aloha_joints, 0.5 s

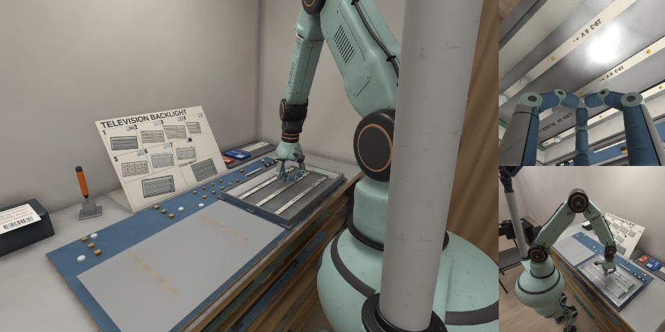R joints 35 31 118 10 26 -69, 337 -252 45, 1 0 -100, 91 42 1, 11, tips 0 -14 132, 12 7 132, -12 7 132. Torso joints 287. Base. Camera -83 498 440, 58 -73 -37, -78 -62 1
[0.615, 0.539, 2.055, 0.178, 0.449, -1.202, 0.08, 0.000, -0.014, 0.132, 0.012, 0.007, 0.132, -0.012, 0.007, 0.132, 0.287, 0.000, 0.000, 0.000]

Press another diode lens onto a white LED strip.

[0.617, 0.546, 2.058, 0.174, 0.441, -1.200, 0.00, 0.000, -0.008, 0.128, 0.005, 0.003, 0.127, -0.005, 0.003, 0.127, 0.287, 0.000, 0.000, 0.000]
